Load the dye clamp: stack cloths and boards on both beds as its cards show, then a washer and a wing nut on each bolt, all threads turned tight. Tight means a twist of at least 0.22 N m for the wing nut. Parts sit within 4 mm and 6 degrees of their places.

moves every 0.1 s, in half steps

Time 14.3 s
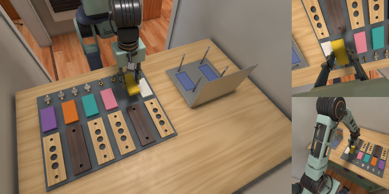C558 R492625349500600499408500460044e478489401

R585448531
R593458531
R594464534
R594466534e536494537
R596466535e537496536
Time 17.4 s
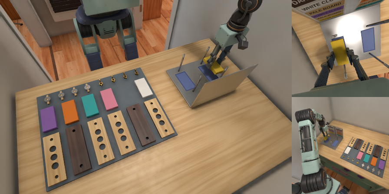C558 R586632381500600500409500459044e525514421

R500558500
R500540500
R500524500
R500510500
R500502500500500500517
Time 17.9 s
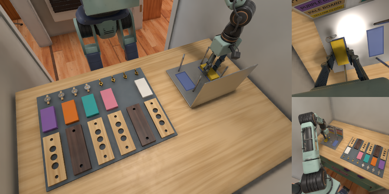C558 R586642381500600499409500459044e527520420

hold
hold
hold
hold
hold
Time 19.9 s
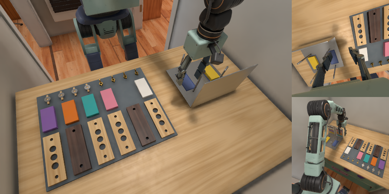C558 R543611340500600499408500460067e501499406

R432548433
R431554435
R433554435
R434556438
R443554445
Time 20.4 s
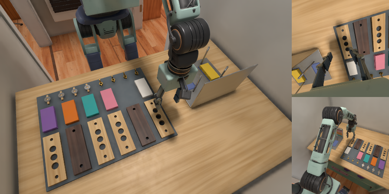C558 R524626323500600500408500460067e495508392

R458546461
R477536475
R491520490
hold
hold
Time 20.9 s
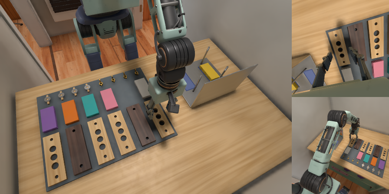C558 R520633318500600499408500460067e493515387

hold
R500512500
R502526501
R502536501
R500538500
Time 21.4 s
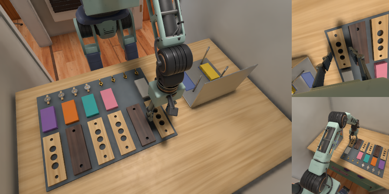C558 R520639319500600499408499460067e494517385

R500532500
R500522500
R500510500
hold
hold
R502500501500500500477
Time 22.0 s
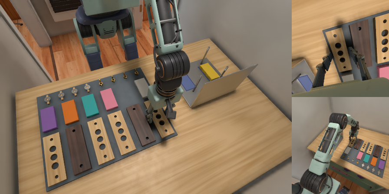C558 R520643318500600499408500460067e494520384

hold
hold
hold
hold
hold
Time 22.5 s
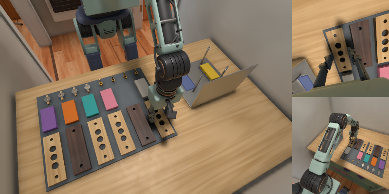C558 R520643319500600499408500460055e494520384

R498498499
R500482500
R502462501
R506434506
R511416512
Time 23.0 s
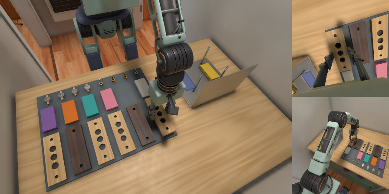C558 R520637319500600499408500460055e494515387

R522408522
R533412532
R542416539
R544418544
R546422545
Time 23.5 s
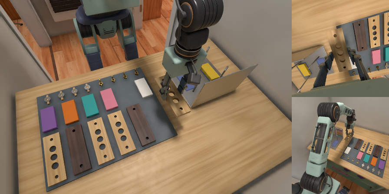C558 R530611328500600499408499460055e494500398

R548422546
R549424548
R552428551
R559444556
R567462563
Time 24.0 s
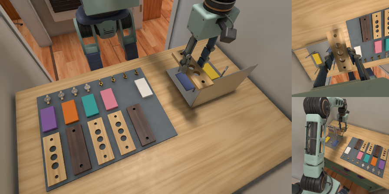C558 R544591342500600499408500460055e497492410

R572480567
R574494569
R573506571
R572514569
R571524566
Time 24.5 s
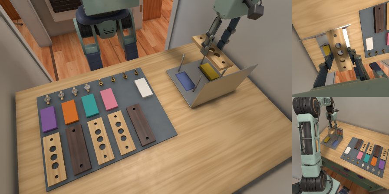C558 R564590361500600499408499460055e504492418

R569536565
R567546565
R562550559501498498500
R556558553
R547562543
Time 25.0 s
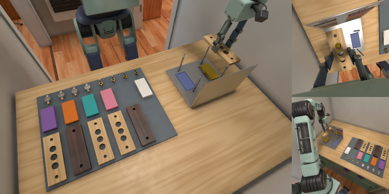C558 R581601376500600499409500459055e515499423

R529556527
R511542512
R503520503
hold
hold
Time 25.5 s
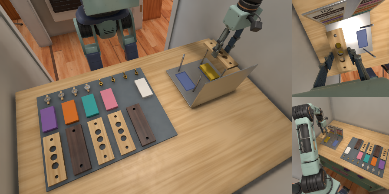C558 R586612381500600499409500459055e519504423

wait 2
R498502499
R499506497
R499510497
R500510500
R500510500
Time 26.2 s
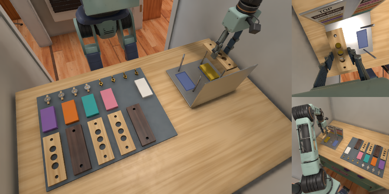C558 R586614381500600499409500459055e520505423

R500510500
R500508500
hold
hold
R500518500
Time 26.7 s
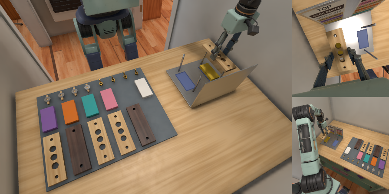C558 R586615381500600499409500459055e520505423

R502540501
R500558500
R500562500
R500566500
R500562500
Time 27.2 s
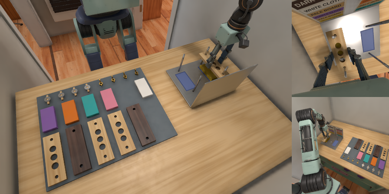C558 R586631381500600499409500459055e524513421

R500546500
R500528500
R500514500
R500504500500500500512
hold
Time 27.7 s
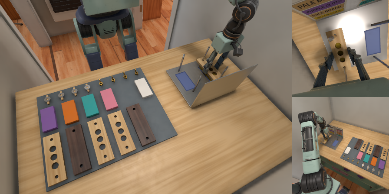C558 R586638381500600499409500459055e526517419

hold
hold
hold
hold
R496482499
R489464496
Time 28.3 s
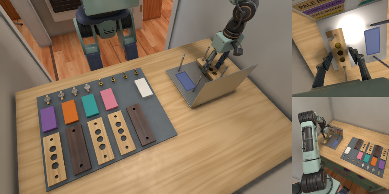C558 R586637381500600499409500459067e525516420

R467458487e479460506
R442464478499500502494
R422478469
R407494462
R402502460502500501500
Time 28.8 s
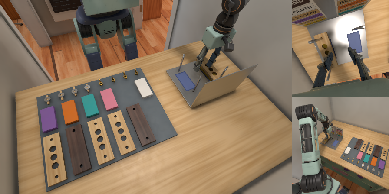C558 R569629375500600499409500459061e516504418

R401502460
R401500460
R403500461
R403502461
R403502463
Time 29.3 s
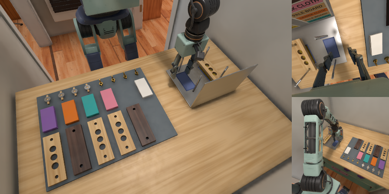C558 R542630364500600499409500459061e503496410

R401500462
R403500461
R403502461
R403500461
R403500461
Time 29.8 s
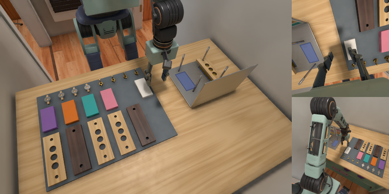C558 R515630354500600500409500459061e489492403

R403502461
R401502460
R403500461
R403500461
R403502461
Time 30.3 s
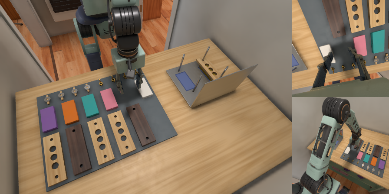C558 R490630344500600500409500459061e475492396

R403502461
R401500460
R403500463
R405502464
R403502461
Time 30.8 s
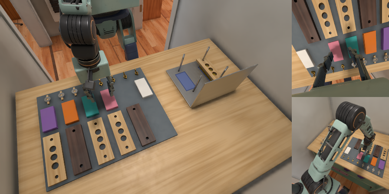C558 R463630334500600500409500459061e460495390

R403500461
R403500461
R403502461
R401502462
R403500463
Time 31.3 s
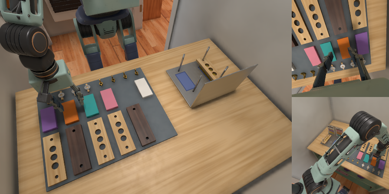C558 R433631322500600500409500459061e445501385

R405502462
R415504465
R435510474
R459512484
R479508493
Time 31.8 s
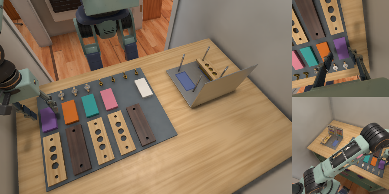C558 R413632314500600500409500459061e434510381

hold
hold
hold
R502512501499502502500
R502526501
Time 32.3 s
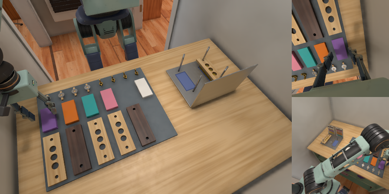C558 R412633314499600500409499460061e434511380

R502536501
R501538498
R501532498
R500522500
R500510500
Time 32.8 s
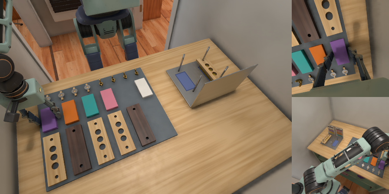C558 R413642314499600500408499460061e433516378

hold
hold
R500500500501500498477
hold
R499500502500500500500
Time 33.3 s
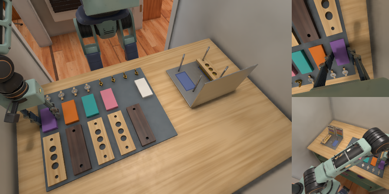C558 R413643314500600500408500460050e433516378

hold
R500500500
hold
R500498500
R500482500
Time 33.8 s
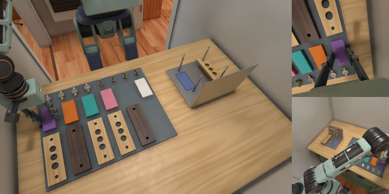C558 R413643314499600500408499460045e433516378

R502460501500500500492
R509434503
R524420510
R550430521
R573448529
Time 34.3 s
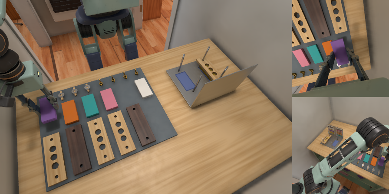C558 R418626316499600499408499460044e437504384

R588468534
R595478536
R598484540
R597484539
R597484539
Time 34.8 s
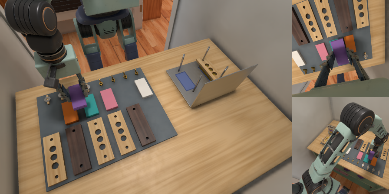C558 R447619328499600499408499460044e451492392

R595484536
R595484536
R597484539
R597484539
R597484539
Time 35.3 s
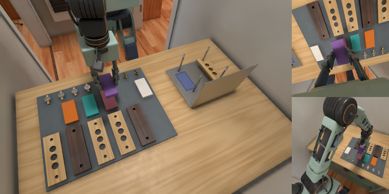C558 R474615338499600499408499460044e464486400

R595484536
R595484538
R597484539
R597484539
R597484537
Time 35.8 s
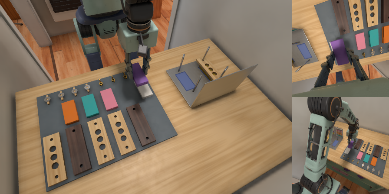C558 R498611347499600499408499460044e475482408

R595484536
R595484536
R597484539
R595484538
R597484539
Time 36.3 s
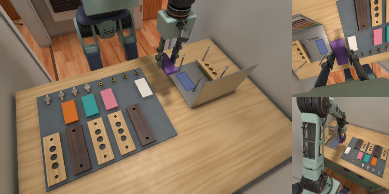C558 R527606359499600499408499460044e485483414

R595484536
R595486536
R595490538
R599492540
R597494537
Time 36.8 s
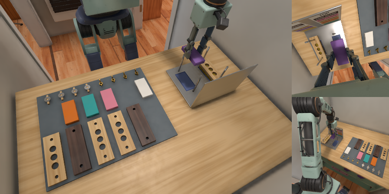C558 R554603369499600499408499460044e497487418

R597498537
R595506538
R595512538
R588526534
R578538531
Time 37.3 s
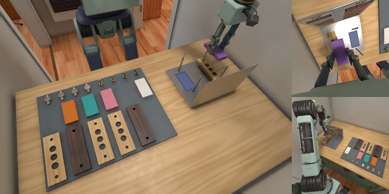C558 R579607379499600499408499460044e511497420

R558540522
R535530514
R513514504
R502504501501498498500
hold
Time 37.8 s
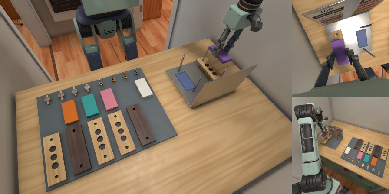C558 R586612381500600499409500459044e518504420

R500500500
R500502500
R500516500
R498534499
R498558499
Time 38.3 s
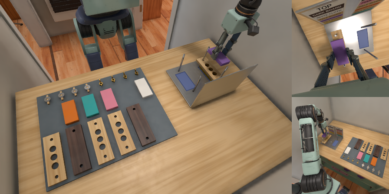C558 R586617381500600500409500459044e518506419

R500574500
R500576500
R500566500
R500544500
R500528500
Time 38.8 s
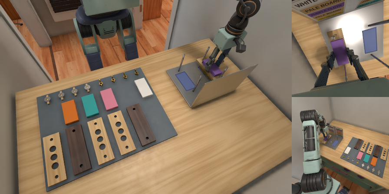C558 R586634381500600500409500459044e523515417

hold
R500502500500500500517
hold
hold
hold
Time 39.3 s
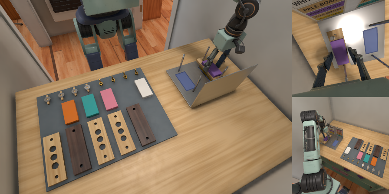C558 R586635381500600499409500459061e523516417

hold
hold
R498482499
R491460495
R475440481
R455432466500500500506
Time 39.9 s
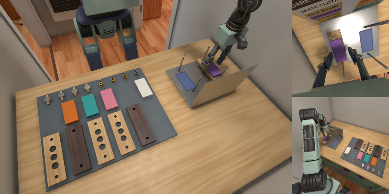C558 R584627380500600499409500459061e520510417

R434440452
R422454444
R419462441
R419464441
R419466441
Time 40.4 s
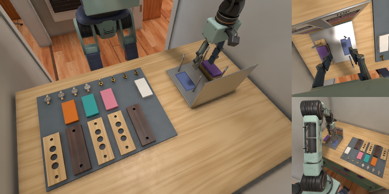C558 R565615367500600499409500459067e506497412

R417468438
R414478437
R414490437
R414504437
R416514438
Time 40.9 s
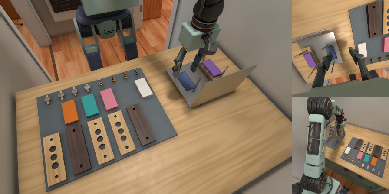C558 R542609350500600500409500459067e493493406

R416520438
R414524437
R416524438
R416524438
R416522438
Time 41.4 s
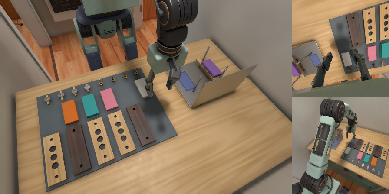C558 R518615333500600500409500459067e483497395

R417522440
R416524438497502501500
R416524438
R416522438
R413524439
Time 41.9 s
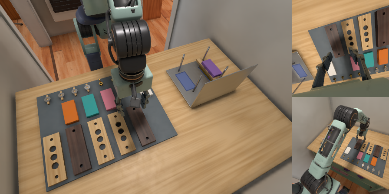C558 R492622314499600500408499460067e473504385

R414524437
R417524438
R419526441
R426528445
R446528461
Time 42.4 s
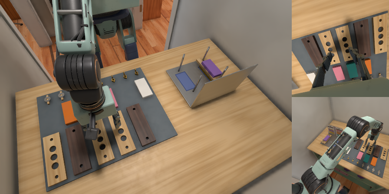C558 R469629298499600500409499460067e462518375

R468528476
R487516489
hold
hold
R502500501
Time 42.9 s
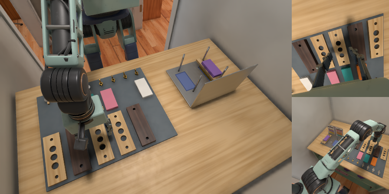C558 R465633295499600499409499460067e460523372

R503502499
R500512500
R500524500
R500536500
R502540501
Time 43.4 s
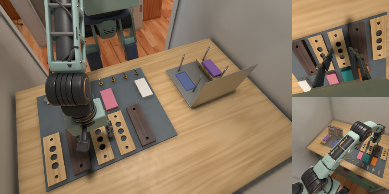C558 R465638294499600499409499460067e460526371

R502532501
R500522500
hold
hold
R500500500500500500477
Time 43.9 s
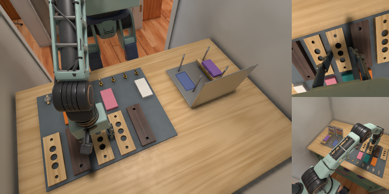C558 R465643294499600499409499460067e460529370

hold
hold
hold
hold
hold
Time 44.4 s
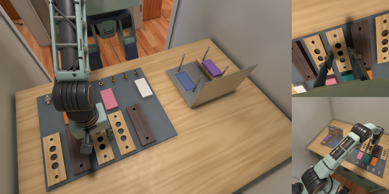C558 R465643294499600499409499460055e460529370

R500496500
R499482502
R501462503
R508434507
R520418515
